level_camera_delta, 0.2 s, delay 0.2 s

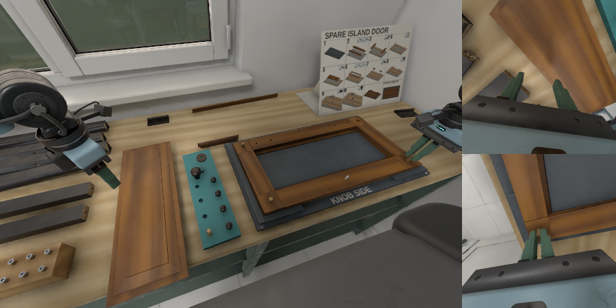R 536 383 334, 1 100 0, -29 0 96, 9. L -302 350 238, 0 100 0, 83 0 -56, 60. Base. Head -17 49. Camera 441, 0 75 66, 100 0 0

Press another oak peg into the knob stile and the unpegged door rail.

R500518500500500500491 L500500500 E501500
